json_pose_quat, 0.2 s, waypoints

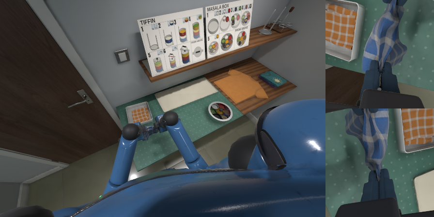R 419 -78 223, 34 23 -91, 93 7 36, 5. L 411 30 222, 37 -12 -92, -93 -7 -36, 7. Base. Camera 97 -20 911, 54 -16 -83, -28 -96 0
{"right": {"position": [0.419, -0.078, 0.223], "rotation": [0.053, 0.649, 0.731, 0.203], "gripper": 0.005}, "left": {"position": [0.411, 0.030, 0.222], "rotation": [0.084, -0.709, 0.677, -0.179], "gripper": 0.007}, "base": [0.000, 0.000, 0.000]}

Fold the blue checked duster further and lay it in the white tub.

{"right": {"position": [0.418, -0.085, 0.243], "rotation": [0.098, 0.646, 0.716, 0.245], "gripper": 0.007}, "left": {"position": [0.414, 0.023, 0.243], "rotation": [0.129, -0.689, 0.678, -0.222]}}
